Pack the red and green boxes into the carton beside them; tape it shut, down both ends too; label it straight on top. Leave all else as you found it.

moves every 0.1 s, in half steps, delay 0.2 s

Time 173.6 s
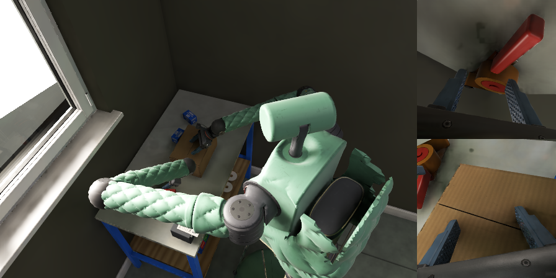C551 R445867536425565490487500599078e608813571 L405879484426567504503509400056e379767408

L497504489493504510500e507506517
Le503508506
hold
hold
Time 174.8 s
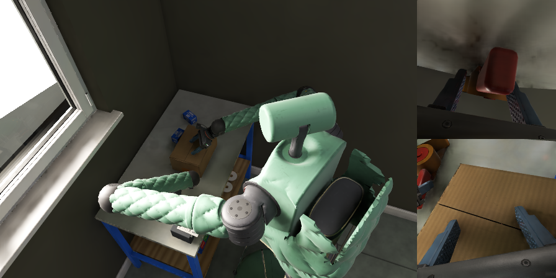C551 R445867536425565490487500599078e608813571 L403894481418557502497500400056e383781409

hold
L499496497500500500460
L499496497500500500460
L499498497500500500460
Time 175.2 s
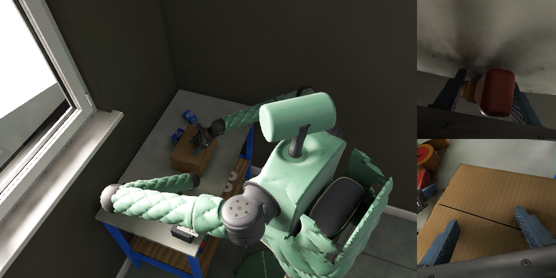C551 R446867536425565490487500599078e608813571 L403896481418557502497500400056e383782410

L501498498500500500461
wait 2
L501496498
L501484498
L499468497
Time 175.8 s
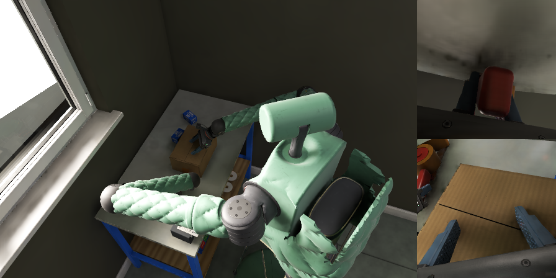C551 R445867536425565490487500599078e608813571 L403896481418557502497500400022e383782410

L499454497
L500448496
L500452496
L499464497
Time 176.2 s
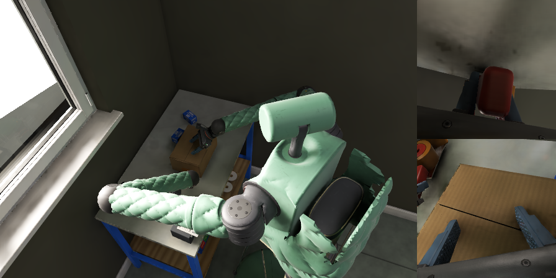C551 R445867536425565490487500599078e608813571 L403890481419559502497500400022e381777407

L501480498
Le504496514
hold
hold
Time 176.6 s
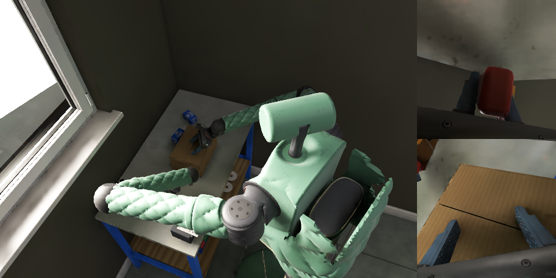C551 R446867536425565490487500599078e608813571 L403884481419559502497500400022e380774407

L502486501507496504500
L501474507517490502500
L501460514528480499500
L504450518537474495500
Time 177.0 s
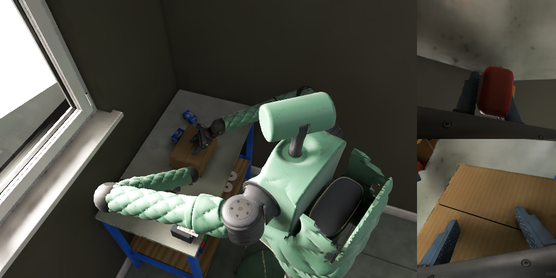C551 R445867536425565490487500599078e608813571 L403882482419559503499504400022e380774405

L503438524545468492500
L503432529548464491500e493506471
L505430530550464490500e493504474
L504426531552464491500e495508475
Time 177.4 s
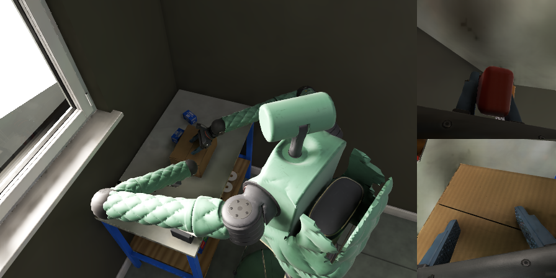C551 R446867536425565490487500599078e608813571 L404871487423564503523532408022e378775398

L504428531551464493500e497510480
L504428531552462491500e499514481
L504428531550464490500e500514487
L502428530548464491500e499514488
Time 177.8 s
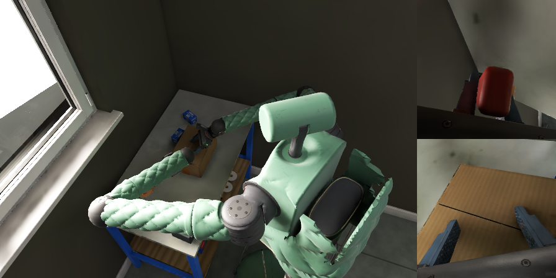C551 R446867536425565490487500599078e608813571 L405856494428569508551560438022e377778391

L502428530549462489500e503518495
L505428530547460488500e504520500
L505426530546456486500e506516510
L505428530541456486500
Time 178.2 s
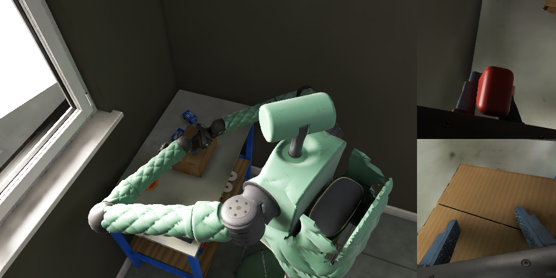C551 R445867536425565490487500599078e608813571 L406841502433572515570569482022e377782388

L504428531541456483500
L505430530542454481500
L503430529541456483500e509520521
L505428530541456483500e511518526
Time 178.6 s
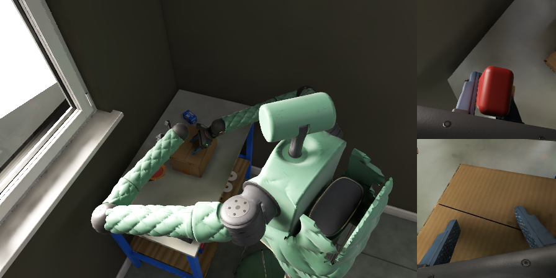C551 R446867536425565490487500599078e608813571 L407826509439577517578556530022e379786390

L505426530542454481500e514520530
L505428530540454480500e515524533
L504428531540454480500e515524535
L506428535540454480500e516514542
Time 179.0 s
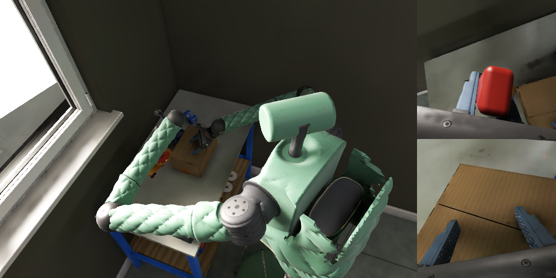C551 R445867536425565490487500599078e608813571 L408811516445580521567528569022e382791396

L518442557533462485500e512482563
L530458581523470490500e520474590
L540478600509484496500e534482608
L547496608497494501500e547490617
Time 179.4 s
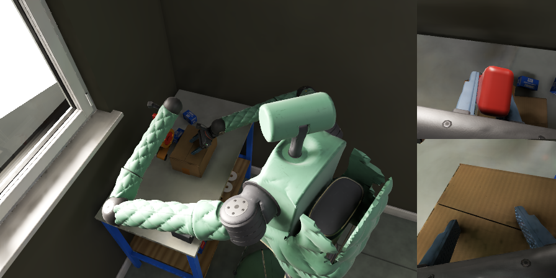C551 R445867536425565490487500599078e608813571 L410798528448581526543499590022e385789409

L548504611494498503500e555488619
L548508607494502503500e559484612
L548506607492502503500e564480610
L547506604492502503500e571480610
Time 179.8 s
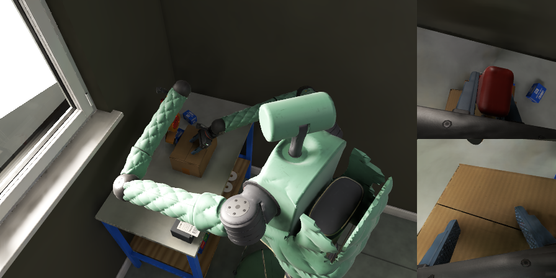C551 R446867537425565490487500599078e608813571 L420799552446581522537500593022e396786434

L552508607491502504500e580478610
L553508605493502505500e586476606
L564512597494502503500e594480601
L574516587492502503500e601484596
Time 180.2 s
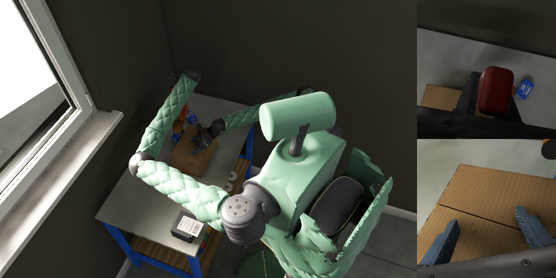C551 R445867536425565490487500599078e608813571 L430801577444581516537507592022e412780457

L586520577492502503500e606486590
L591524568494502503500e610490583
L590530556494502503500e610494574
L585538545494502503500e606502560
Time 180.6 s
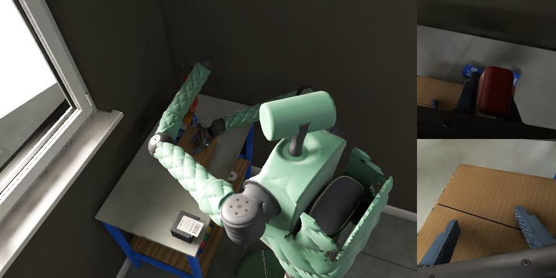C551 R446867537425565490487500599078e608813571 L447806596442581512537513592022e433777475

L566552517495502502500e576520536
L545566488e542538511
L525560475e522540500
L517544477e519530499
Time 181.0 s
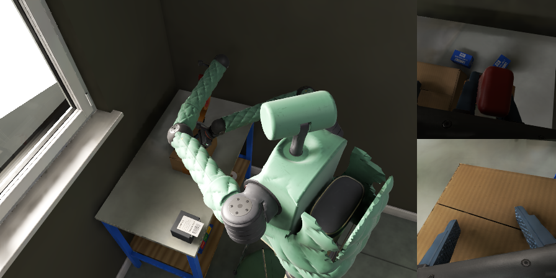C551 R446867537425565490487500599078e607813571 L464817604441580509537518591022e446782482

L512522486e519514503
hold
hold
hold
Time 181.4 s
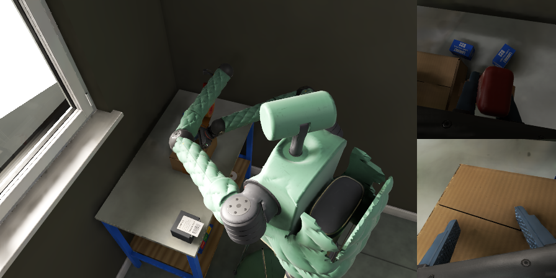C551 R445867536425565490487500599078e608813571 L467826601441580509538518591022e446786480

hold
hold
L498494495501500498500
L498494495
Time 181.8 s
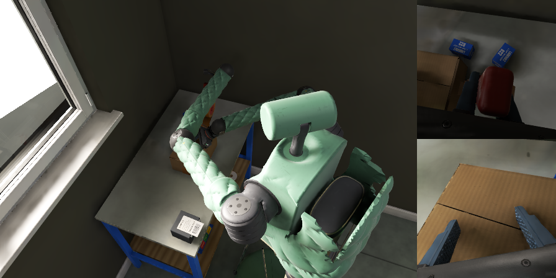C551 R446867537425565490487500599078e608813571 L467826601441580509538518591022e446786480

L498494495
hold
hold
R503506495 L499500486
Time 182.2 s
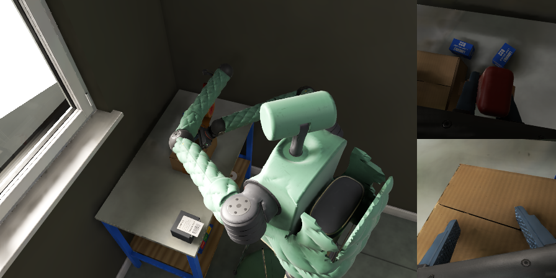C551 R445867536425565490487500599078e608813571 L467826601442581509538517591022e446786480

R503508495 L493508474499500497500
L490512468
L490510468499498497500
R500508496 L493500471
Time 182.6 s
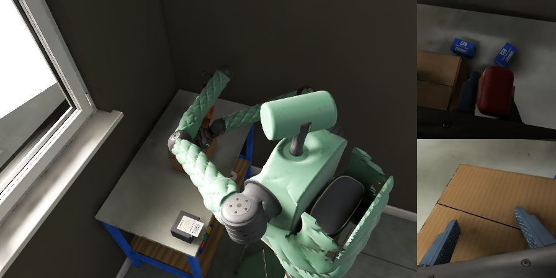C551 R446867536425565490487500599078e608813571 L466827598443581509538517591022e442789477

L494486477
L495474484
L497466489491500504500
L497462492e515470519
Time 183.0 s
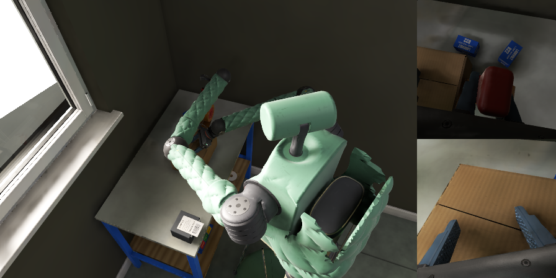C551 R445867537425565490487500599078e608813571 L464827593445582511538513591022e438791474

L497464492e515470519
L498466495e520472522
L498468499e525474525
L503472508e534474529
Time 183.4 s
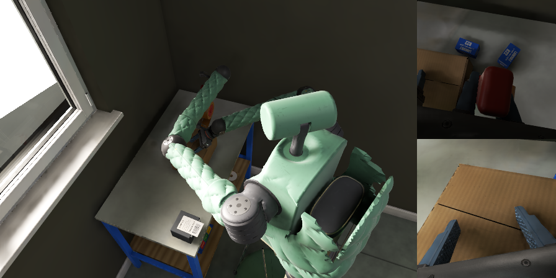C551 R446867537425565490487500599078e608813571 L465821593445582511538513591022e437787475

L507478513e540476532
L507476504e527482521
L500470491e505484507
L493474478e488476501
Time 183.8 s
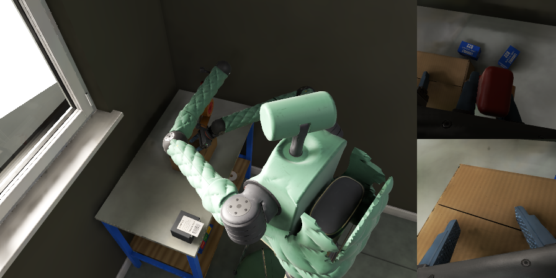C551 R445867536425565490487500599078e608813571 L465816595443582507538518591022e440783478

L487484473e480470496
L489498474503500499500e482490491
L493506478505500498500e490508493
L492504473505498498500e485514485
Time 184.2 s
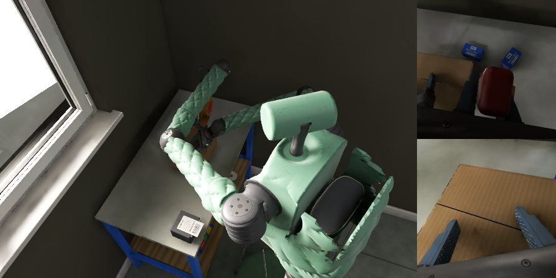C551 R445867536425565490487500599078e608813571 L463813592443582508538518591022e434780475

L491498466506500497500e475514478
L485496460509500496500e468518470
L481496458509500496500e468518470
L483498459509500496500e472518472
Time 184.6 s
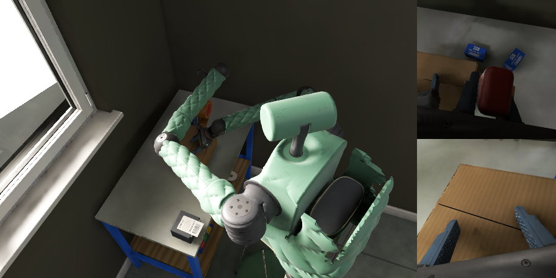C551 R446867537425565490487500599078e608813571 L462814586444582511538513591022e427782469

L487498464
L493500478504500497500
L497500492
hold
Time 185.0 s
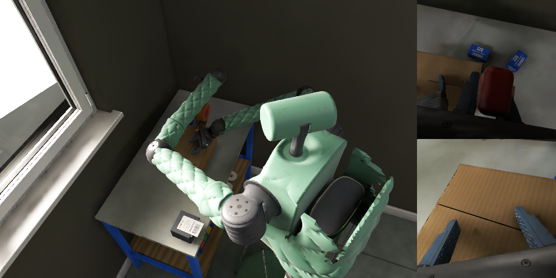C551 R445867536425565490487500599078e608813571 L458813578446583515539508592022e421784464

hold
R506494497499502497477
R513482498499506497500
R531480505500518496500
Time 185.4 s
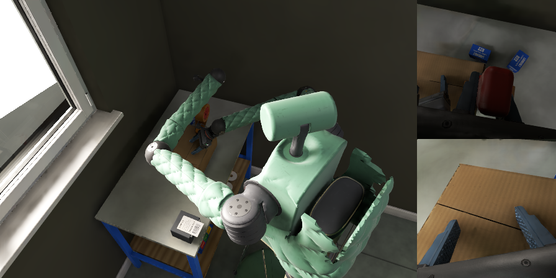C551 R446867537425565490487500599078e608813571 L458813578446583515538508592022e421784464

R555488511500530496500 L499500493
R569492516500536496500 L495500475505500498500
R569494516500534496500 L487498452511500497500e461500463
R553502512500528496500 L472496429514500494500e433488438
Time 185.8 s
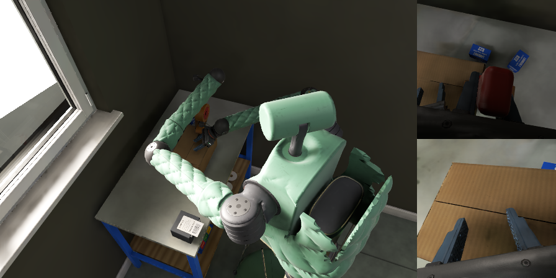C551 R455865539426567502504501600055e618816568 L458813577446583515538508592022e419785462

R533510506500520496500 L461498412516500490500e426504418
R513516500 L457498405518500491500e433526408
R504518500 L458500403521500491500e436536398
R501512498 L462502405522500489500e441536392
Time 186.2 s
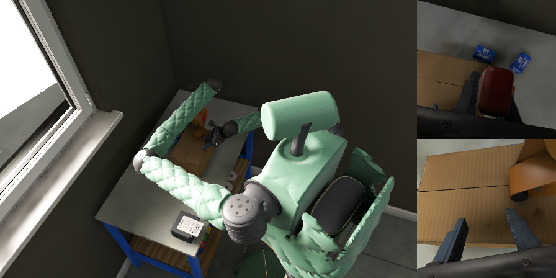C551 R465866542430570515522501598055e624818565 L452812562450583525539496592022e403786444

L463504406522498489500e445538385
L463506408523498492500e453538383
L463510408523500492500e465554378
L461512407522500489500e472558368
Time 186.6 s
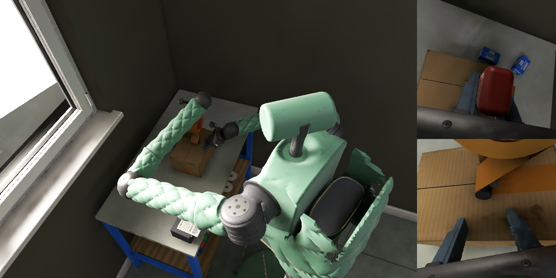C551 R465867542430569516522500598055e625818564 L443812542456581540538476589022e390793419

L459516406522500489500e476548361
L458518408523498490500e481534356
L460522409523498490500e488528351
L463526411523500490500e497524347
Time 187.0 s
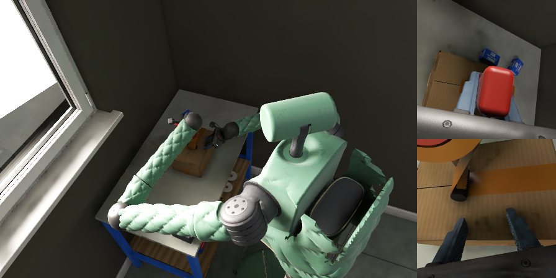C551 R465867542429569516522500598055e625818564 L435814522463574556535455582022e385804386

L463532411526500489500e504518337
L464536413526500489500e514512340
L463538415524500488500e524504343
R500508500 L463544415526498489500e531496347
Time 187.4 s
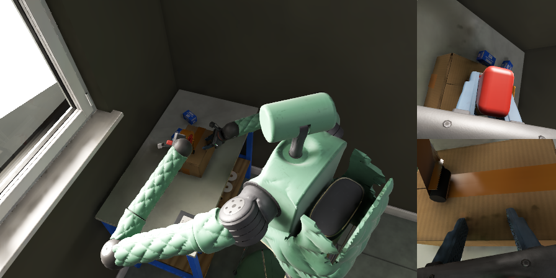C551 R465867542429569516522500598055e625818564 L427820503470562572530434569022e386808350

L466548419526498489500
L472548429526500489500
L475546440523500492500
L476546447521498491500
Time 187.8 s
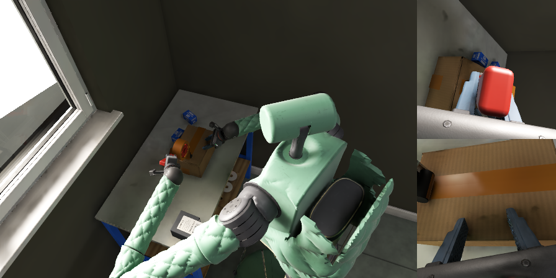C551 R465867542429569516522500598055e625818564 L419829486476546585522417551022e395808316

L479546450519498490500e542504429
L483540455515500492500e536504444
L487530464511500497500e535512460
L493522471508500497500
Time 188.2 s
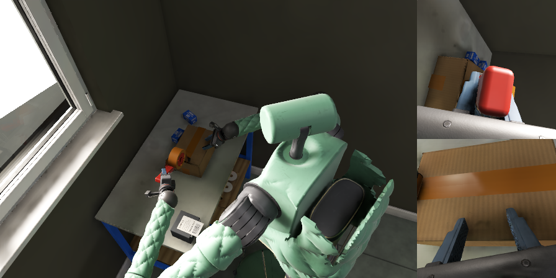C551 R465867542429569516522500598055e625818564 L414839474479530593514407534022e406810298

L492516476505500498500
L490512477506500497500e533522477
L492514480
L497518485506498497500
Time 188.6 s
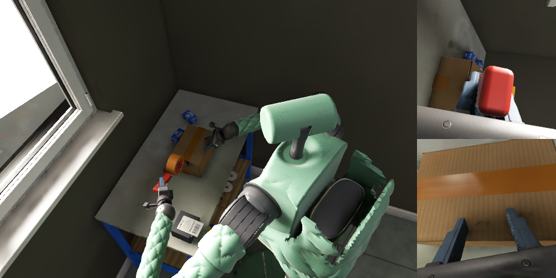C551 R465867542429569516522500598055e625818564 L412844468480525595512405527022e414813290

L501518494e539544495
L503516499
L504504505504500500500
L506492510
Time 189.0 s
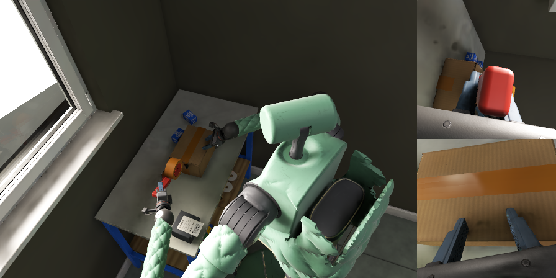C551 R465867542429569516522500598055e625818565 L411849465480523595510404526022e420818288

L506490510505500498500
L505490507
hold
hold
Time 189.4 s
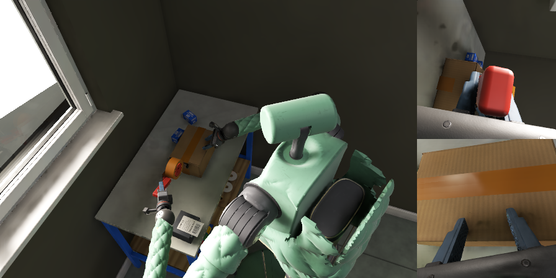C551 R465867542429569516522500598055e625818565 L411849467480522595510404525022e420820289

hold
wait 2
L506494505
L508496506
L507494508
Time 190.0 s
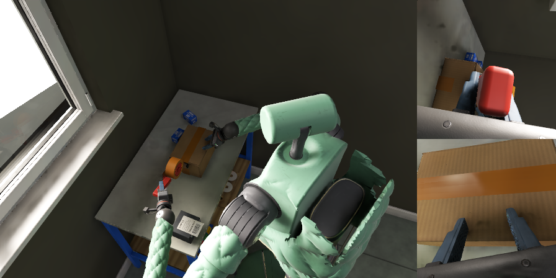C551 R465867542429569516522500598055e625818565 L411849467480522595511404525022e420820290

hold
hold
L506506505
L506516505
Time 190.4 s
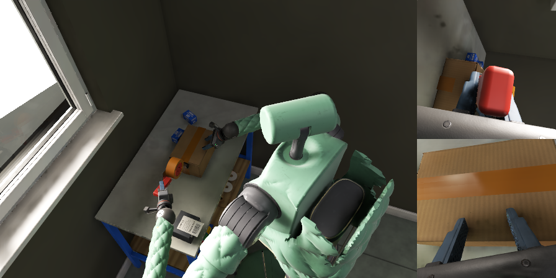C551 R464867541430569516522500598055e625818565 L411849467479523595511404526022e419819290

L506522505
L506522505
L505524507
L505518507505500498500
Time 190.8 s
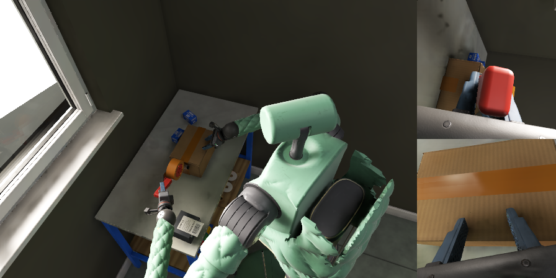C551 R465867542430569516522500598055e625818565 L412853467479523595511404526022e422823290

L510492516497500501500
L513464527488500505500e439466538
L515444535480502508500e433464550
L515438540477502508500e450488557
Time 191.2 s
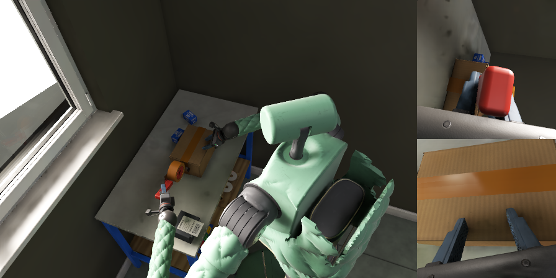C551 R465867542430569516522500597055e625818564 L412855469478528593513406531022e416819294

L518438539480502508500e466506561
L521440538479502509500
L522446539478500511500
L522454541477500510500
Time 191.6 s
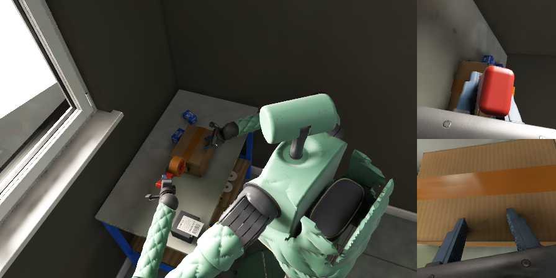C551 R465867542429569516522500598055e625818564 L415844476475547585521417552022e404816308

L521456545477502510500
L520460547477500510500
L519470537483500507500
L516476526488500505500
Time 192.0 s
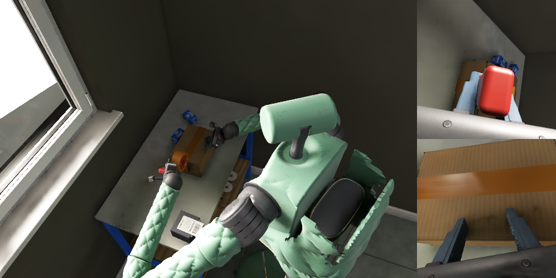C551 R465867542429569516522500598055e625818564 L419835485470562573529433568022e396818330

L509484514496500503500
L504490505
hold
hold
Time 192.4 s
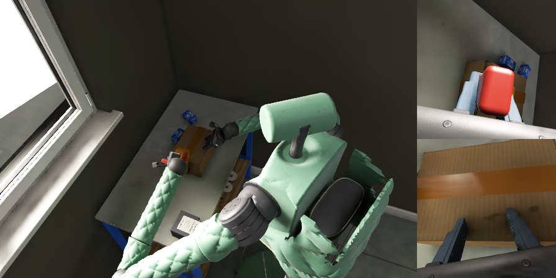C551 R465867542429569516522500598055e625818564 L422832490467568565532443576022e394819339

R505486498 L495482484
R513464498501500498500 L489470469504502500500e492468469
R526442493506498501500 L488478467497506510500e486462475
R542434481513492505500 L490498472489514521500
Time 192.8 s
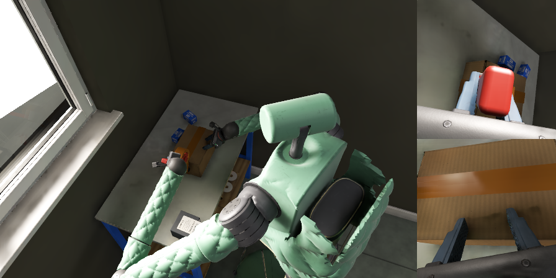C551 R465865542430570516522500597055e626816565 L420830488468567566532442575022e393816335

R547440457524488506500 L495522484481522531500
R543450432533484506477e518494496 L497534492477526540500
R521478409534486504500e487532486 L492536498473530542500
R497502394534490504500e456572472 L484528501470532543500
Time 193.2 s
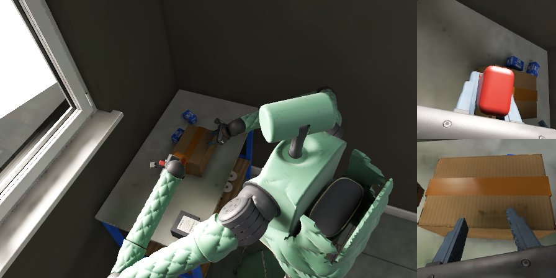C551 R474853535427565520516487598055e634811566 L418832483462568562552460576022e390811335

R487512383535490503500 L470516502469532542500
R485512382535490503500 L458504503467532541500
R487512383532490503500 L455498504465532540500e475458530
R491510384532490503500 L462502503464530538500e476460533
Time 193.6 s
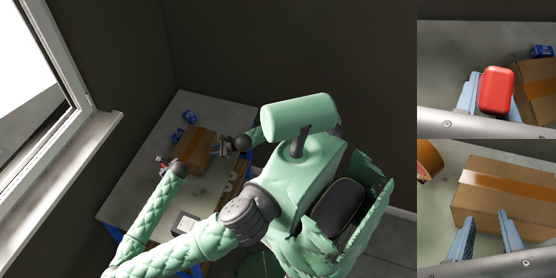C551 R474853512423556530508462592032e623829557 L413838484453569555576500565022e386805340

R492508383533490502500e430580445 L475514500462530534500e481470535
R491510384533492502500e430574440 L488528498458532532500e485478537
R490510386532492503500e433568438 L497538496456532531500
R489510383534490504500e432564435 L501544498455534530500
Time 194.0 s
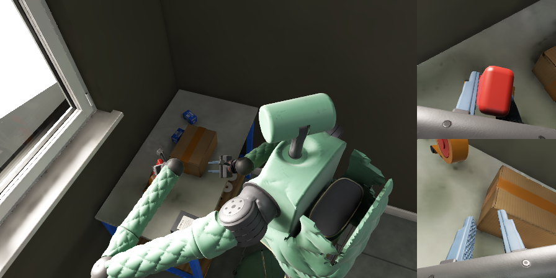C551 R471855487420547537502440580032e609847544 L405841485445570546583539540022e382797346

R491512384535490503500e432560435 L502544496455532530500
R492512383533490502500e432554432 L502542496454532532500
R489510383532490503500e433548433 L504542497454532532500
R491510384532490503500e433542433 L501542498455532530500
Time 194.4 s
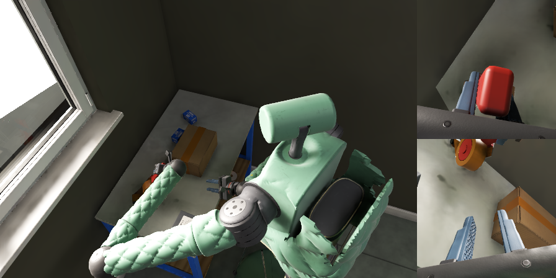C551 R468858461416535542498422562032e595861529 L404852484439570536575566501022e380795355

R492510383533490502500e433538433 L502542496453532529500
R491510384532490503500e433532433 L502540496452530527500
R491518389534490504500e437526435 L504542497449530523500
R492530399535492503500e445520442 L504542497447528519500
